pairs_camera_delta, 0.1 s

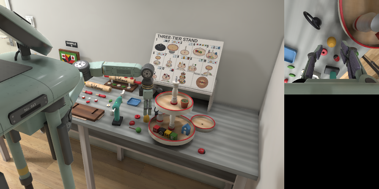R 27 89 1342, -1 87 49, 9 49 -87, 55. Base. Camera 816, 1 -87 -49

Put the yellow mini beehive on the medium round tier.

position x=+1 y=+6 z=+4 rotation rx=+0.0 ry=+0.2 rz=+0.0 | base forward=+0 left=+0 turn_left=+0.0
